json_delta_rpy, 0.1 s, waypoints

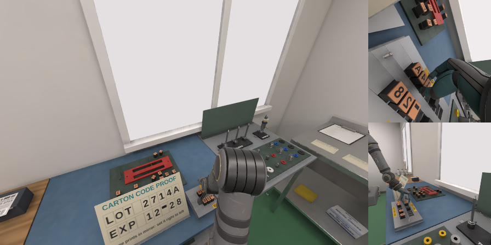R 367 -187 44, -7 -33 -94, 100 -1 -7, 9, tips 13 24 105, 13 53 105, 6 37 53. Base. Head -26 31. Camera 20 118 742, 77 -38 -52, -45 -90 0

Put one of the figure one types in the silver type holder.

{"arm": {"position": {"x": 0.9, "y": 0.7, "z": 1.9}, "rotation": {"roll": 0.3, "pitch": -0.4, "yaw": 0.0}, "grip": 0.13, "thumb": {"thumb_x": 0.0, "thumb_y": -1.8, "thumb_z": 0.1}, "index": {"index_x": -0.1, "index_y": 1.5, "index_z": 0.2}, "middle": {"middle_x": 0.0, "middle_y": 0.0, "middle_z": -0.1}}, "base": {"forward": 0.1, "left": 0.1, "turn_left": 0.0}}
